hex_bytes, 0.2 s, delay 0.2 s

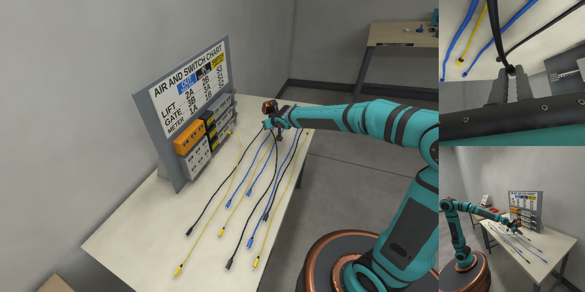R 170 682 924, -23 66 72, -95 0 -31, 14. Camera 756, -9 65 75, 99 13 0

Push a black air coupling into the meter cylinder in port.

7B48C583670081A70FFED
